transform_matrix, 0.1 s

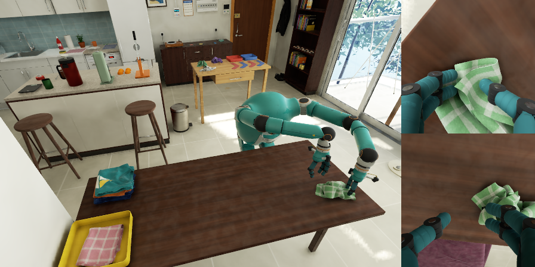R 622 -10 135, 14 -1 -99, -17 98 -4, 46, tips 0 -32 145, 12 31 147, -12 31 146. L 691 174 24, 10 -11 -99, 66 -73 15, 29, tips 0 24 145, 12 -22 147, -12 -22 146. Base. Camera 1253 -731 959, -81 14 -58, 20 98 -5
right matrix: -0.975 -0.172 0.142 0.622 -0.176 0.984 -0.014 -0.010 -0.137 -0.038 -0.990 0.135; gripper: 0.046; thumb: 0.000 -0.032 0.145; index: 0.012 0.031 0.147; middle: -0.012 0.031 0.146
left matrix: 0.741 0.664 0.098 0.691 0.671 -0.733 -0.112 0.174 -0.002 0.149 -0.989 0.024; gripper: 0.029; thumb: 0.000 0.024 0.145; index: 0.012 -0.022 0.147; middle: -0.012 -0.022 0.146
base: 0.000 0.000 0.000

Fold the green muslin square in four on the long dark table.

right index: 0.012 0.031 0.146
left matrix: 0.741 0.669 0.055 0.692 0.671 -0.739 -0.060 0.173 0.000 0.081 -0.997 0.023; middle: -0.012 -0.023 0.147
